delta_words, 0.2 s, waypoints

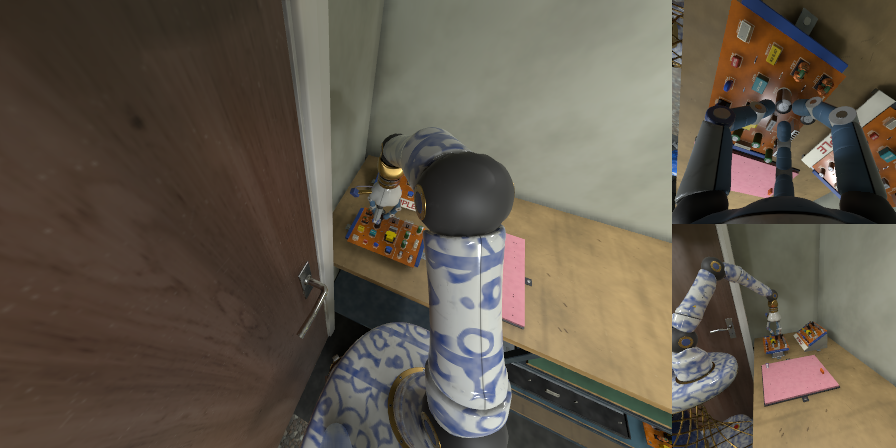R 142 595 464, 0 100 -1, 44 1 90, 23, tips 0 -20 145, 17 10 145, -17 10 146. Base. Camera 677, 0 81 59, 100 0 0

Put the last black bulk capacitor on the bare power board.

R right 0 tipaway 0 open 5t500498502i503502502m498501501 B500500500
